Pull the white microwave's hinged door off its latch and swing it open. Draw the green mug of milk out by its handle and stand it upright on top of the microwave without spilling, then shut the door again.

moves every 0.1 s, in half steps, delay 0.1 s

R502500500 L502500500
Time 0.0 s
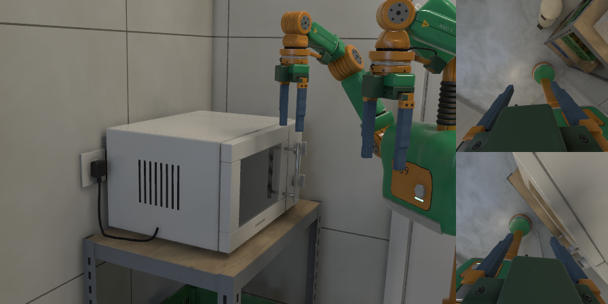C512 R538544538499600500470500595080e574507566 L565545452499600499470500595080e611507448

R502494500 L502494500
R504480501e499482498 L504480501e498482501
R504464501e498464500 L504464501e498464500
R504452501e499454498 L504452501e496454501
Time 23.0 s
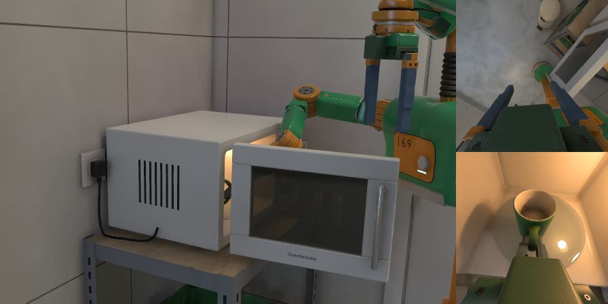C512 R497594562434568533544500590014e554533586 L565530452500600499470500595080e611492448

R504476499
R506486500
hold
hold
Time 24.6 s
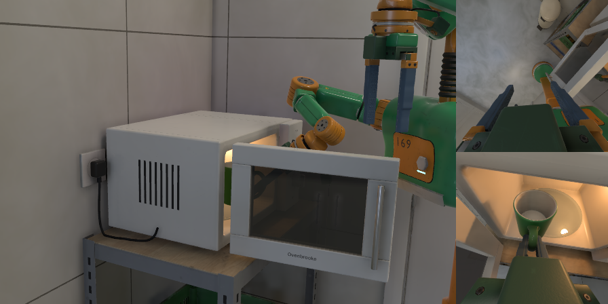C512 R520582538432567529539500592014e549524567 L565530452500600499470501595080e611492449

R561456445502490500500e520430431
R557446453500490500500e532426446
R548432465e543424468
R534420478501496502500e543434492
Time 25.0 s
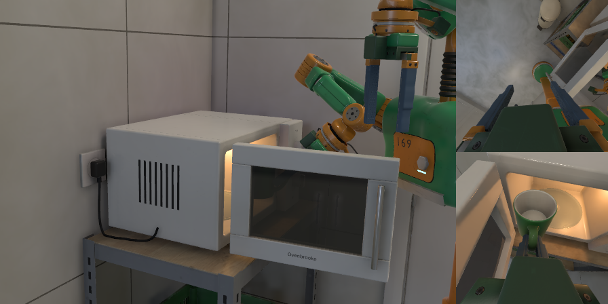C512 R531571528430567525533500594014e555509556 L565530451500600499470500595080e612492448

R519412490501496502500e547442512
R509410498e547448526
R501408502499498504500e542460531
R497404503501496504500e531474533
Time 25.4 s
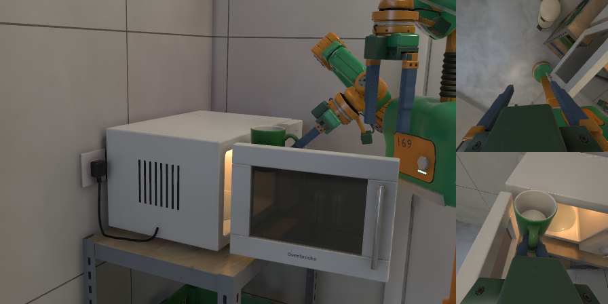C512 R534553526430568523531500595014e564498560 L565530451500600499470500595080e611492448

R485408509501496504500e523484533
R473414516e514492533
R457432524e505502530
R440454534501504504500e495510528
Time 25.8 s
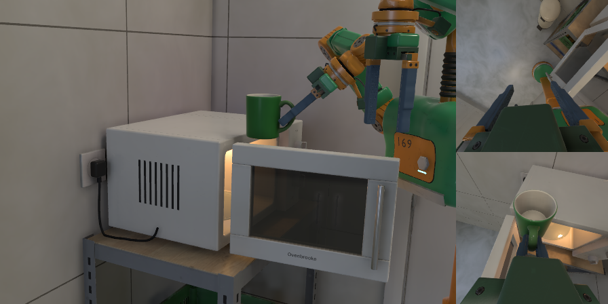C512 R528536529430568522529500596014e568497568 L565530451499600499470500595080e611492448

R429474544501506504500e489518526
R424488547501508504500e485520525
R424496547501508504500
R428502548503508505500
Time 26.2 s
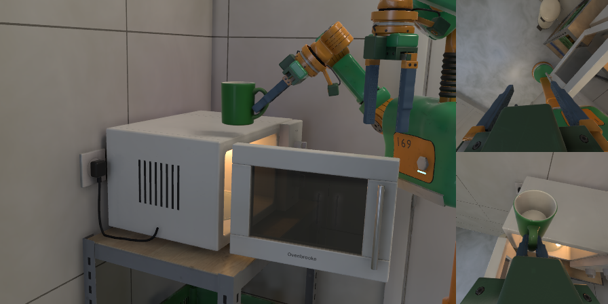C512 R512533539431568525534500594014e565501573 L565530452499600499470500595080e611492448

R435506544503506505500
R443508537501506504500
R458514529
R478520515
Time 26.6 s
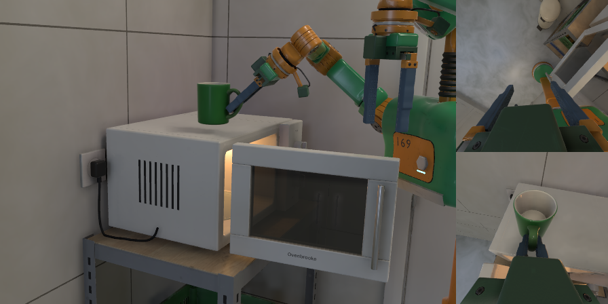C512 R499536547432568528538500593014e562505576 L565530452499600499470500595080e612492448

R495524505
R502522499
R507516498
hold
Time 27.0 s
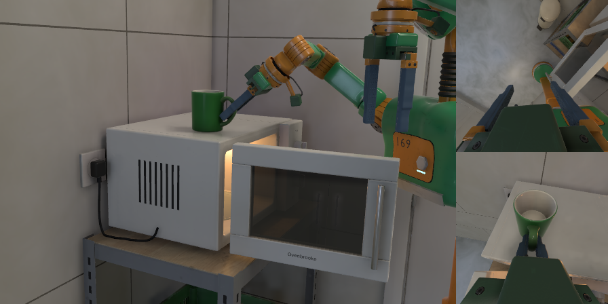C512 R498540548431567528538500593014e561507577 L565530452499600499470500595080e612492448

R504502499
hold
R502502499
R502504499500500498522
